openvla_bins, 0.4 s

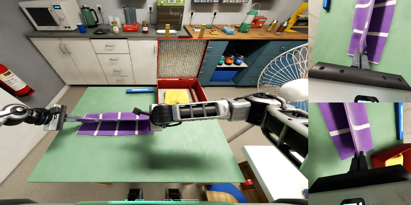R -14 88 534, -21 23 95, 0 -97 24, 3. L -392 87 537, 43 21 88, 1 97 -24, 3. Base. Head 0 49. Camera 527, 0 -66 -75

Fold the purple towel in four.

128 150 136 134 128 128 1 128 149 136 134 128 128 1 128 128 128 128 128
